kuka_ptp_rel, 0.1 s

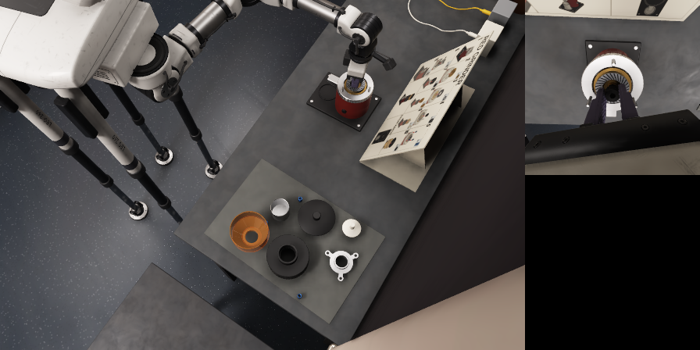R joints -72 97 89 88 -97 -91 -17, 740 261 152, 0 0 -100, 2 -100 0, 21. Torso joints 639. Base. Camera 834 -534 1324, -20 33 -92, 94 34 -8

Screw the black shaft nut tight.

PTP_REL {A1 -0.24, A2 -0.57, A3 -0.64, A4 0.43, A5 0.84, A6 -0.20, A7 11.06}
GRIP(0.0)
